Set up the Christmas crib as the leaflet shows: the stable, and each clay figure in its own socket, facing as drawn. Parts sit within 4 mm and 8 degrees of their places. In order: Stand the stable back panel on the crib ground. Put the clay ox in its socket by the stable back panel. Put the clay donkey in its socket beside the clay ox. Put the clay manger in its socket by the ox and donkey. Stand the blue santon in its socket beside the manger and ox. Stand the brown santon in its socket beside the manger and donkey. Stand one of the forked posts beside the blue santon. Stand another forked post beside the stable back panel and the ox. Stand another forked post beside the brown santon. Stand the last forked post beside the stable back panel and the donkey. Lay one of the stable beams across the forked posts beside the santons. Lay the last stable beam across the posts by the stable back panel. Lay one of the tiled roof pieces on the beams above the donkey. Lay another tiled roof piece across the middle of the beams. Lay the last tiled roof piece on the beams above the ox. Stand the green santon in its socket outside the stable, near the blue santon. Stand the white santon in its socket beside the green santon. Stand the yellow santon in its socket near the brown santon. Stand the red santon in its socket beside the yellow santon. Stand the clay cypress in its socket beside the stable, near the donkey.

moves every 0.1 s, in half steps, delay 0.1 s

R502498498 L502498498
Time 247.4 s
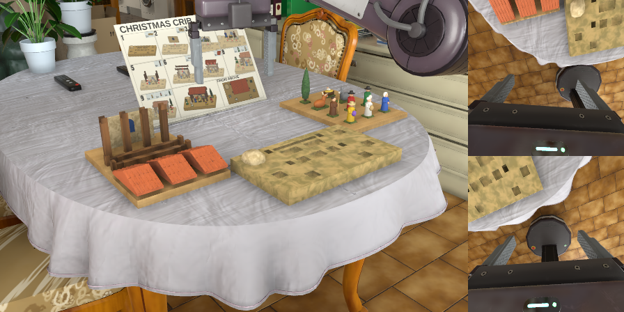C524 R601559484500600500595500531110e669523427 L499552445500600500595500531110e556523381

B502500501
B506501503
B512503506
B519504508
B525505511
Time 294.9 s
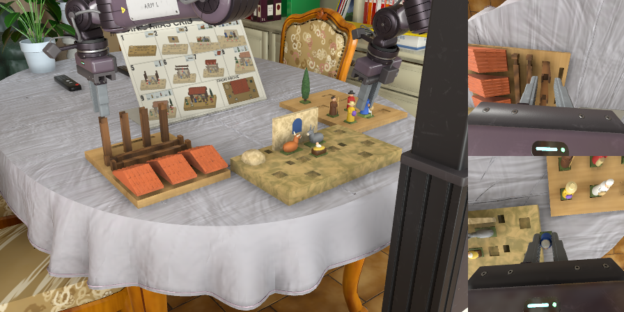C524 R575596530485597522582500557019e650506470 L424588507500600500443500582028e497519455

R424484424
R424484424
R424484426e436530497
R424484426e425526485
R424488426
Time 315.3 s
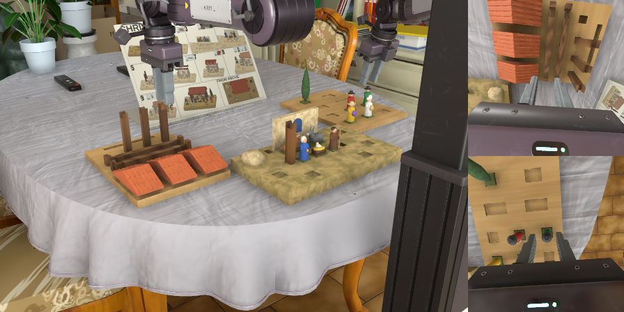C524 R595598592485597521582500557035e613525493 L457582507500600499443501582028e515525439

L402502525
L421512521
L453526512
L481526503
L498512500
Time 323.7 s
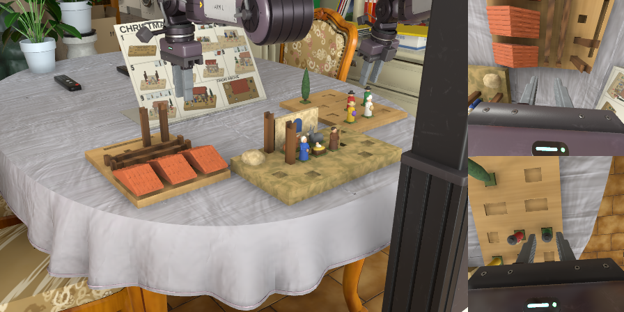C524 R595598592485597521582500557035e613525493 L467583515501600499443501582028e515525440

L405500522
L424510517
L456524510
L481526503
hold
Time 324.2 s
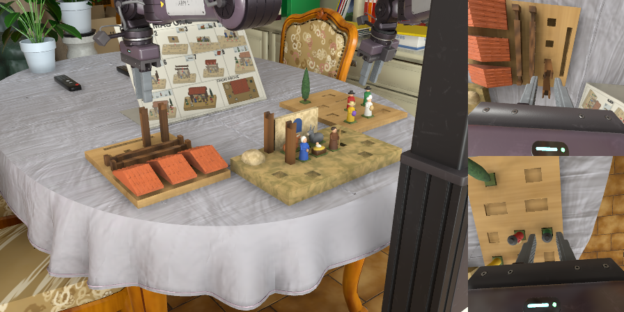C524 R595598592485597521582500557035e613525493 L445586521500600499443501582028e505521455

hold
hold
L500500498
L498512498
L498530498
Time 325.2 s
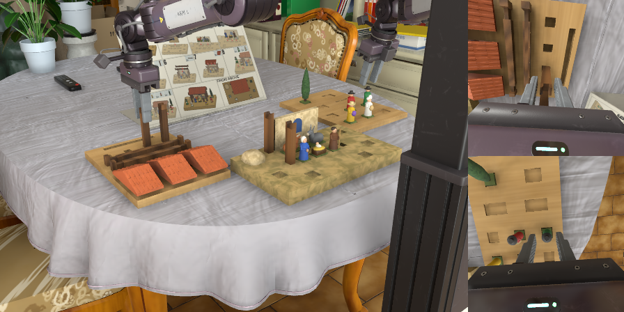C524 R595598592485597521582500557035e613525493 L444598521500600500443500582028e505520458

hold
hold
L500498498500500500472
hold
hold
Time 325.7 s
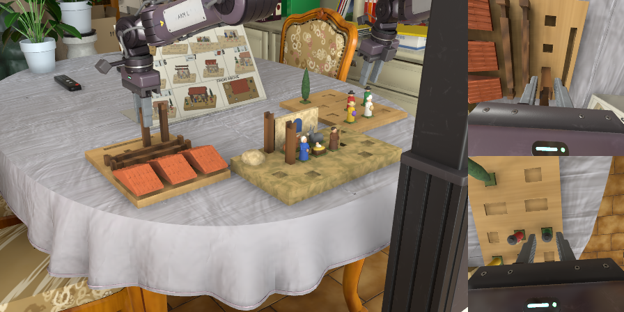C524 R595598591485597521582500557035e613525493 L444600521500600500443500582028e505520459

hold
hold
hold
L500494498
L502472498
L505448497
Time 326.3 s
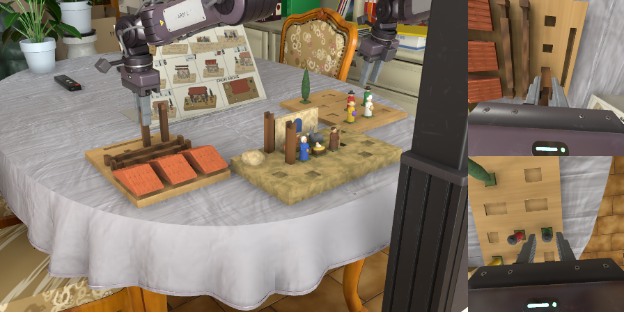C524 R595598592485597521582500557035e613525493 L444599521500600500443500582017e504520459

L516438491
L531440483
L558452472
L580466461
L593478455
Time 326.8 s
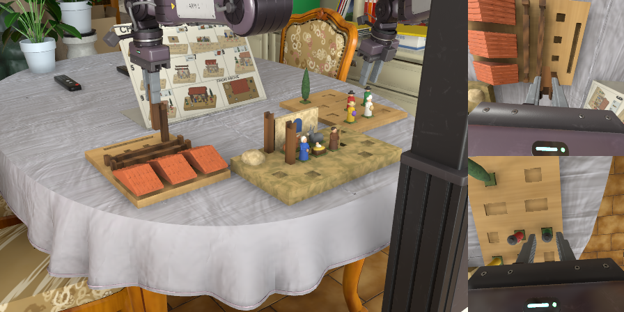C524 R595598592485597521582500557035e613525493 L454584517499600500443500582017e509523449

L599484454
L599488454
L597488454
L597488454
L597488454e517486424
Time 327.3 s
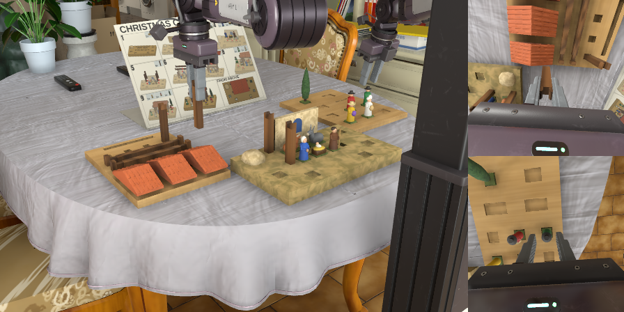C524 R595598592485597521582500557035e613525493 L481580505499600500443500582017e519525427

L597486454
L597486456
L600486463
L601486471
L602486485
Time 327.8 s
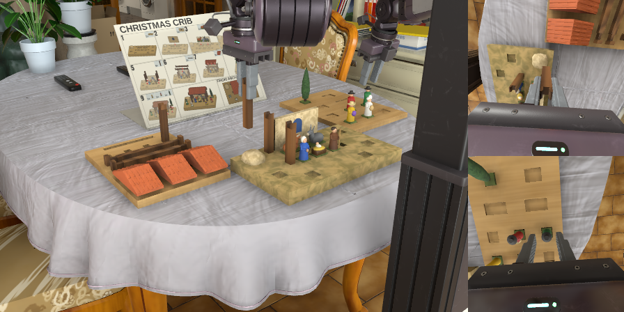C524 R595598591485597521582500557035e613525494 L508576494499600500443500582017e517520407

L606484500
L602484518
L600486534
L598486542
L598484546
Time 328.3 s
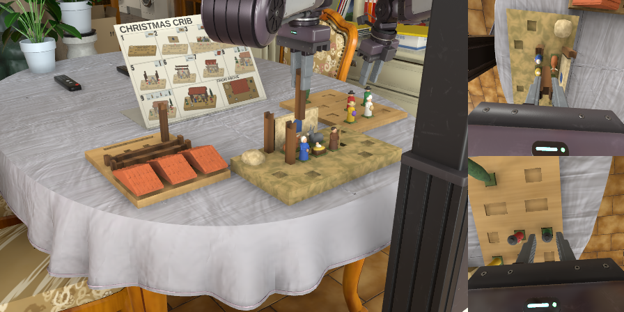C524 R595598592485597521582500557035e613525494 L537572498499600499443500582017e503520415

L595488547
L590498544
L569522532
L543546520
L521560508
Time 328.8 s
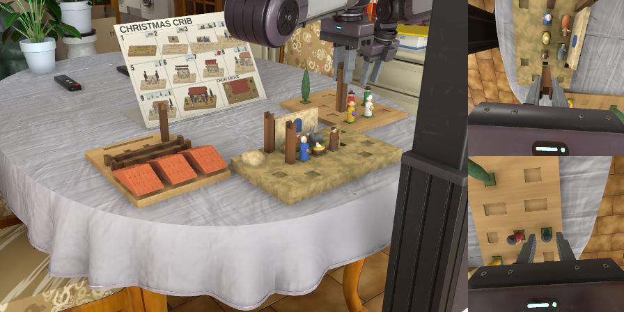C524 R595598592485597521582500557035e613525493 L559574509499600499443500582017e510525435

L506564501
L498560498
L498552498
L500530498
hold
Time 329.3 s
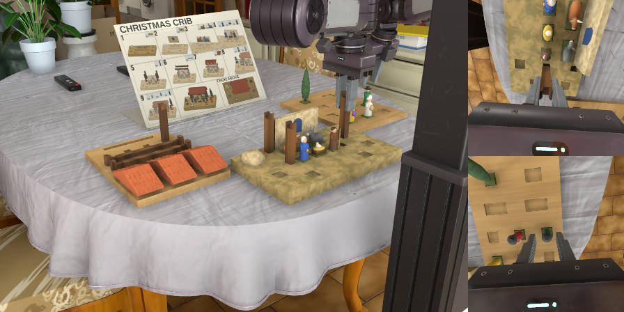C524 R595598591485597521582500557035e613525493 L561590510500600499443500582017e519525433

hold
hold
L498506498
L498514500
L498518500
L498516498
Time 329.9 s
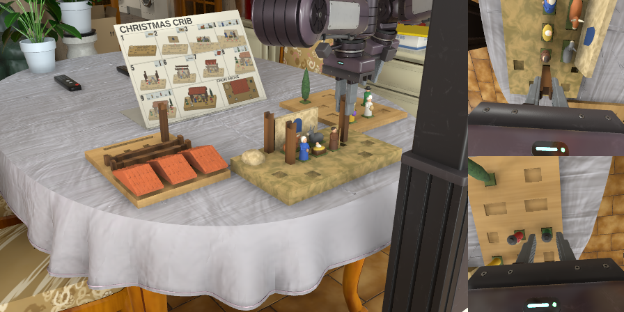C524 R595598592485597521582500557035e613525494 L561592510500600500443500582017e520525432

L500514498
L500516498
L498516498
L499514496
L501508496
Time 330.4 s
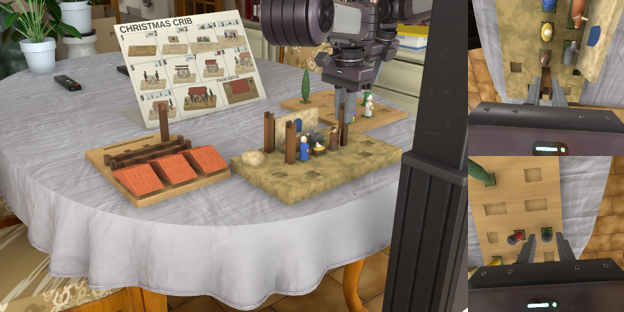C524 R595598592485597521582500557035e613525494 L561597510500600500443500582017e523525432

L500502498
hold
hold
L500500498502500500511
hold
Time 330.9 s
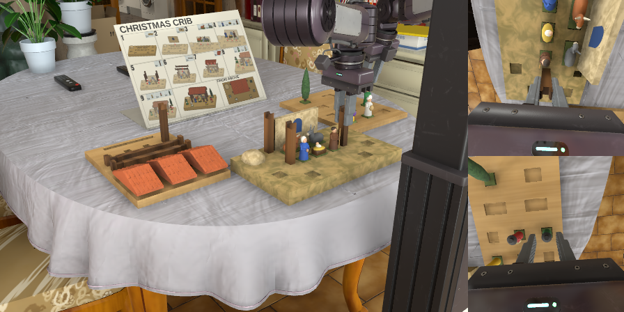C524 R595598592485597521582500557035e613525494 L561598510500600499443500582017e523525432

hold
hold
hold
hold
L498484498
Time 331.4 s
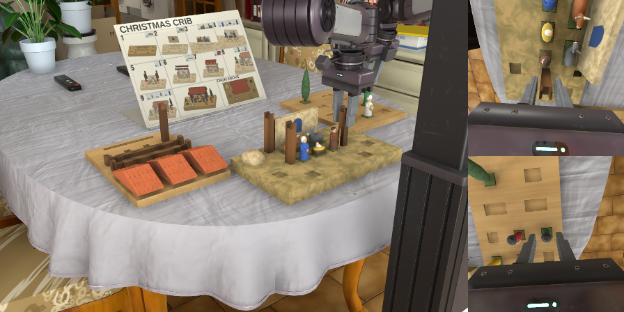C524 R595598592485597521582500557035e613525494 L561598510500600500443500582028e523525432

L498456498
L489432492
L475422481
L450440473
L424474470
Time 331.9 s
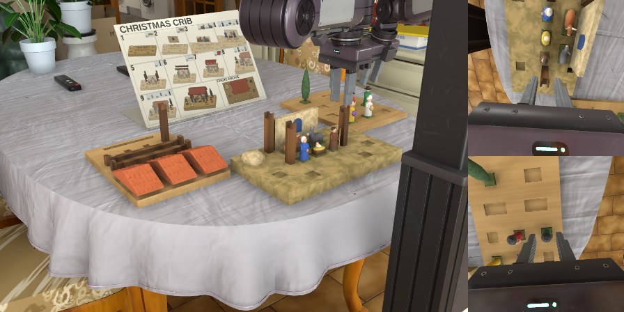C524 R595598592485597521582500557035e613525494 L557583508500600501443499582028e515525431

L408496482
L401504499
L400504513
L402504524
L402504525
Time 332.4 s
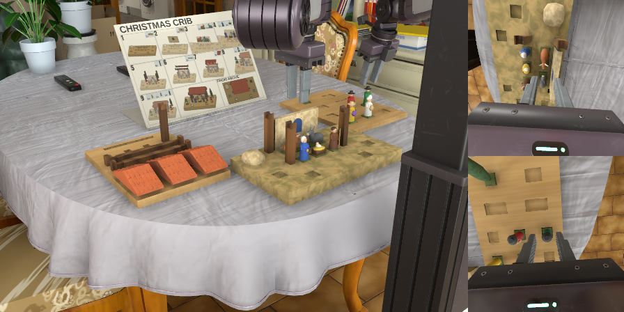C524 R595598591485597521582500557035e613525494 L531582507500600500443500582028e513523420

L402504525
L402504525
L402502525
L401502523
L402502525
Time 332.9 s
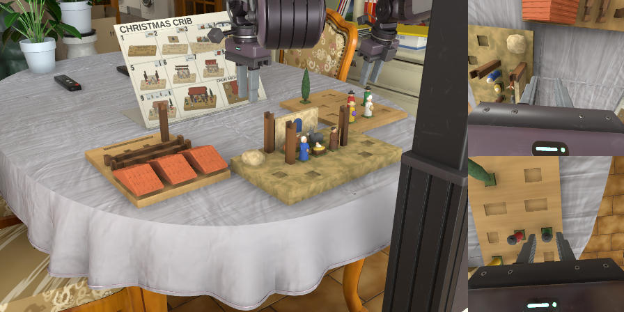C524 R595598592485597521582500557035e613525494 L504584515500600500443500582028e519525426

L402502525
L402502525
L402502525
L402502525
L404502526
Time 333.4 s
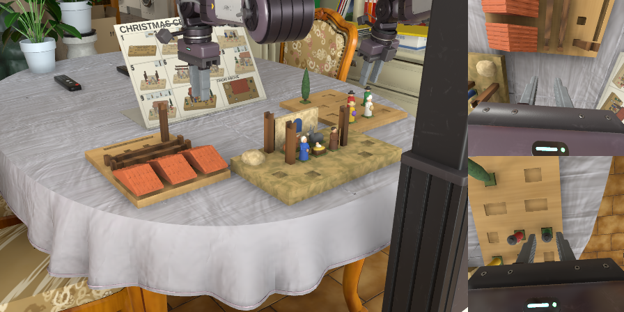C524 R595598592485597521582500557035e613525493 L476585522500600500443500582028e517525440

L404502524
L419504520
L445510513
L471512505
hold
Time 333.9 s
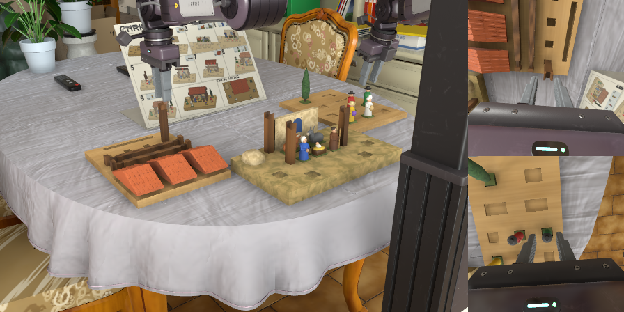C524 R595598592485597521582500557035e613525493 L455587528500600500443500582028e508522455

hold
L500498498
hold
L498510500
L500530500
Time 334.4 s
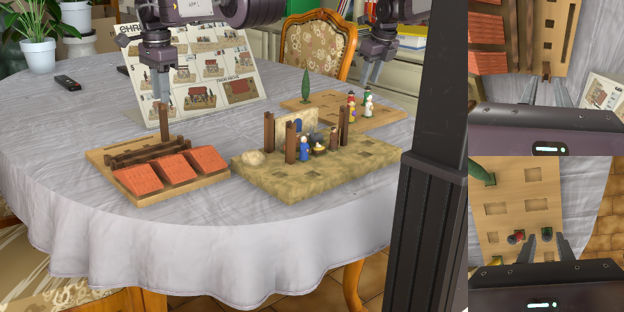C524 R595598591485597521582500557035e613525493 L454588528500600500443500582028e507522455

L502542498e492498509
L500544498
L499536496
L502526498
L502514498
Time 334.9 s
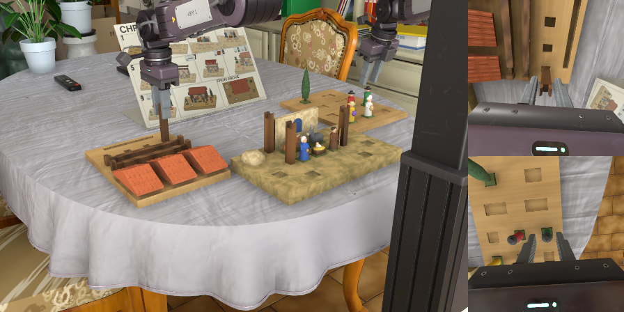C524 R595598592485597521582500557035e613525493 L454599528500600500443500582028e506521457

L500504498
hold
hold
L500498498500500500472
hold
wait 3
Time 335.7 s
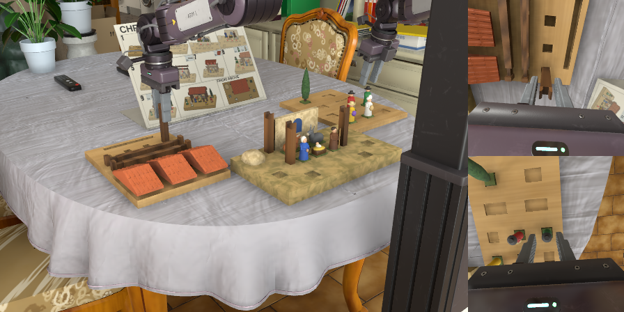C524 R595598592485597521582500557035e613525493 L454600529500600500443500582026e506521458

hold
hold
hold
L502486498
L504460499
L518446499
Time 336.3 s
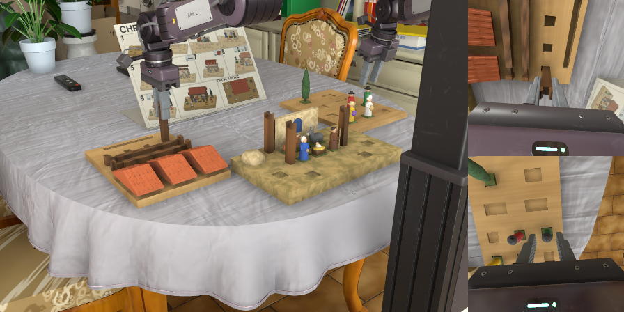C524 R595598592485597521582500557035e613525493 L455598529500600500443500582017e506521457

L540448503
L568462508
L589482512
L601494516
L603496516
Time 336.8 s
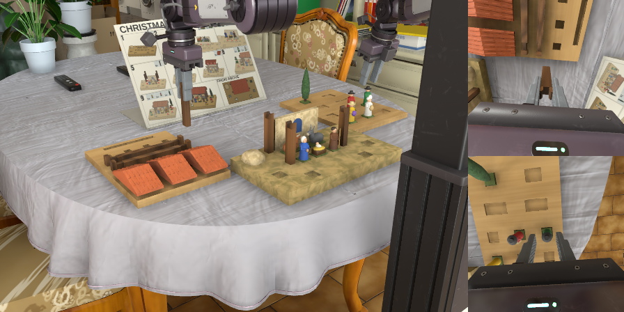C524 R595598591485597521582500557035e613525493 L471588531500600500443500582017e512523452

L603496514
L603498514
L603498514
L603496514
L603496512
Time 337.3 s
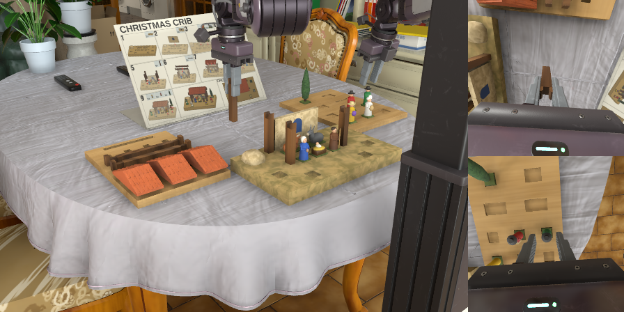C524 R595598592485597521582500557035e613525493 L500587536499600500443500582017e518524449

L602496510
L603496506
L603496502
L603496494
L602496485
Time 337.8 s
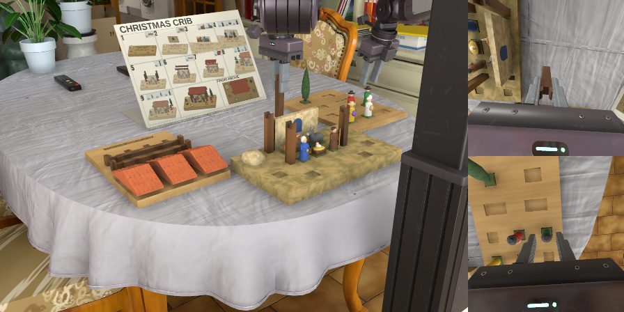C524 R595598592485597521582500557035e613525493 L529587538499600500443500582017e522524450

L591498465
L574498440
L550506436e492508454
L524522455
L508526477
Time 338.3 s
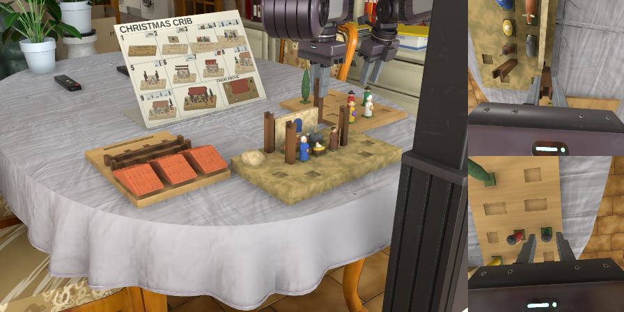C524 R595598591485597521582500557035e613525493 L549588527499600500443500582017e523525444

L502514490
L500502498
hold
hold
L498506498
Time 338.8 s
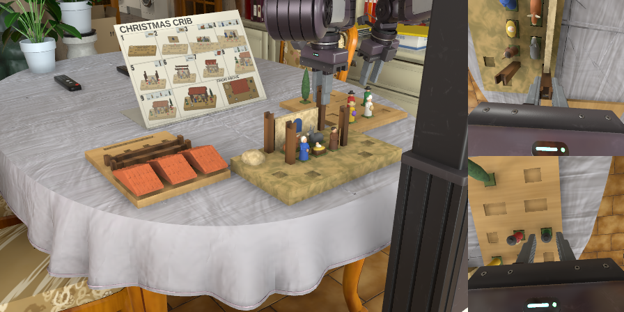C524 R595598592485597521582500557035e613525493 L550590525500600500443500582017e524525441

L498516498
L500518498
L500516498
L500514498
L501514496
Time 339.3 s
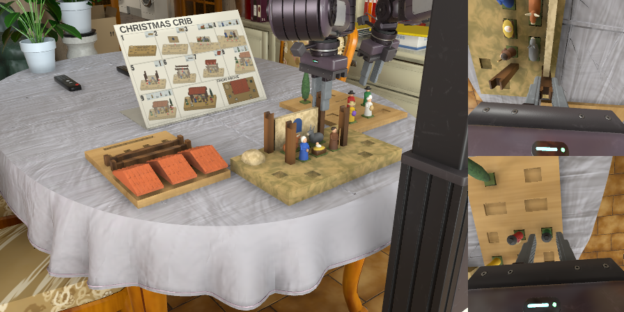C524 R595598592485597521582500557035e613525493 L550594525500600500442500582017e526525442

L499518496
L498516498
hold
hold
hold
hold
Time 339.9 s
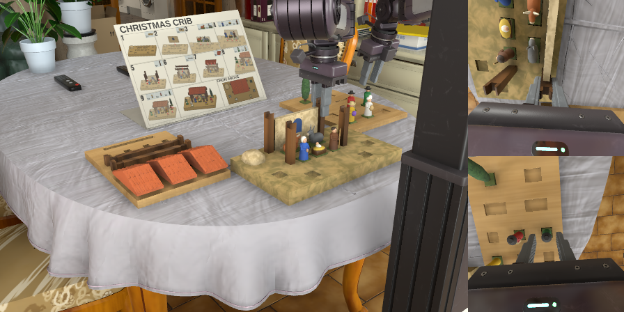C524 R595598592485597521582500557035e613525493 L550598525500600500443500582017e528525442

L500502498500500500511
hold
hold
hold
L500498498
hold
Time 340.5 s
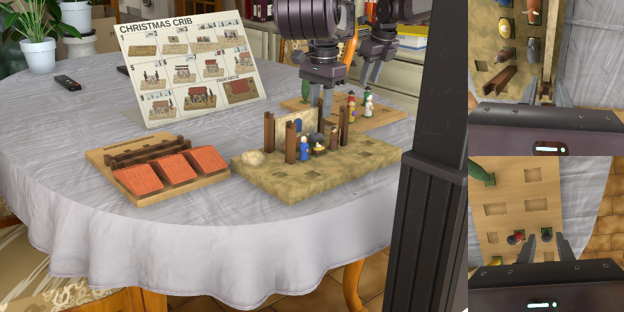C524 R595598592485597521582500557035e613525493 L550598525500600499443500582028e528525442

L499482496
L499454496
L490430496
L477418492
L452436485500500500495
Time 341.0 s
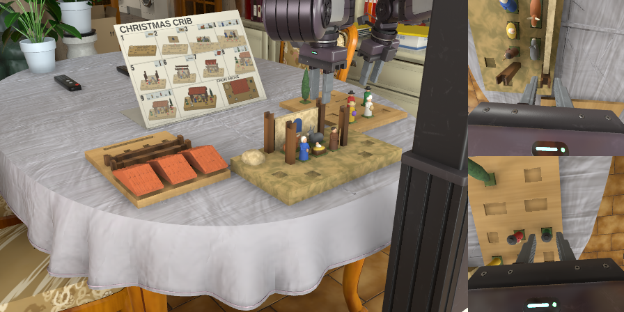C524 R595598592485597521582500557035e613525493 L549587525500600500443500582028e524525441

L423474476
L406506469
L402518469
L404522471
L404522471
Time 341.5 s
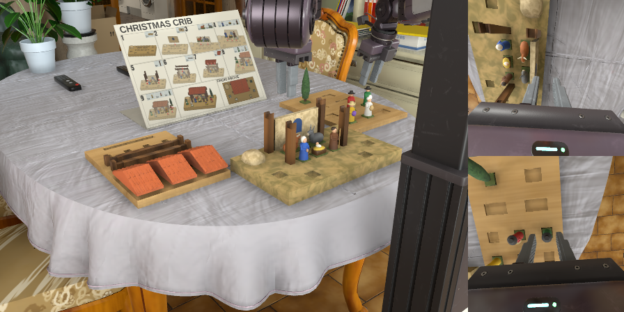C524 R595598591485597521582500557035e613525493 L526584519500600500443500582023e517525432

L404524471
L403524473
L403522477
L402522481
L403522485
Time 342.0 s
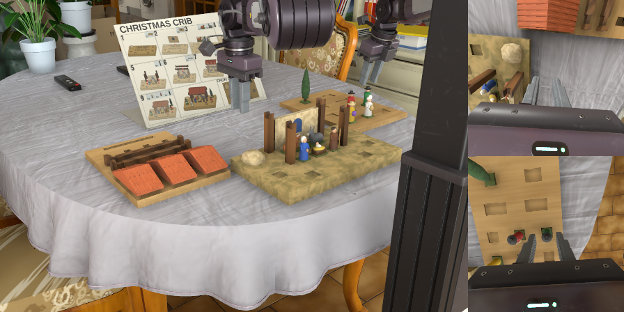C524 R595598592485597521582500557035e613525493 L499590512500600500443500582023e522525426

L402522489
L402522491
L400522493
L399522495
L401520495
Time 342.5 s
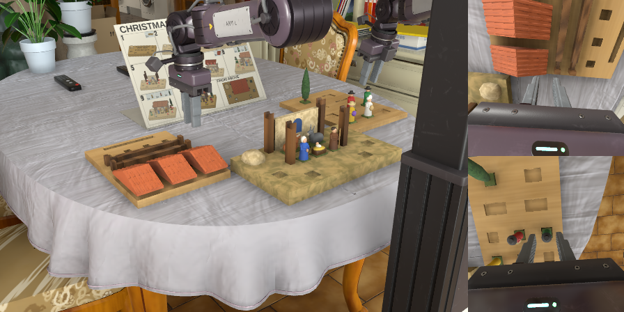C524 R595598592485597521582500557035e613525493 L471597509500600500443500582023e522525436

L402520493
L402522493
L422526494
L454534496e461492524
L480528497
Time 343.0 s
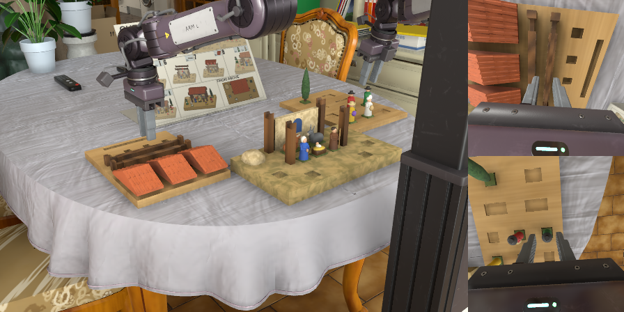C524 R595598592485597521582500557035e613525493 L447605508500600500443500582023e511524448

L494512497
hold
hold
hold
hold
L502514500
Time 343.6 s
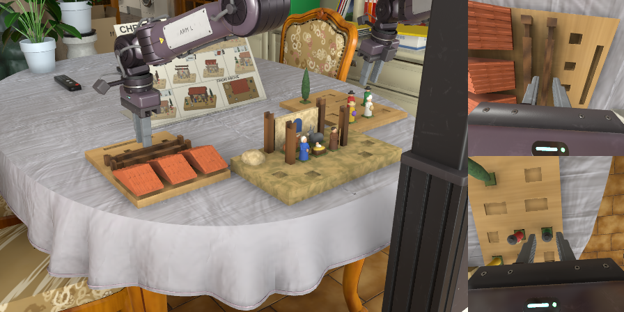C524 R595598591485597521582500557035e613525493 L446607508500600500443500582023e508523449

L502530500
L500528498
L500518498
L500510498
hold
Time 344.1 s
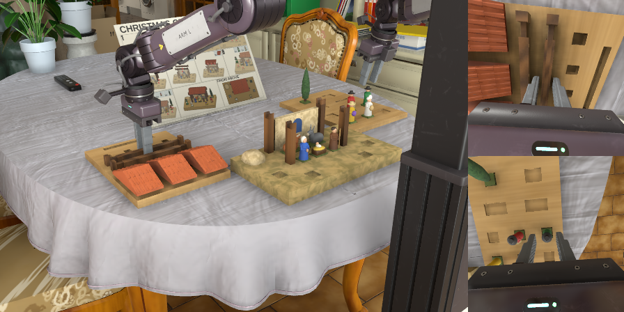C524 R595598592485597521582500557035e613525493 L446613508500600500443500582023e506523451

hold
L502498498500500500477
L502498498
hold
hold
hold
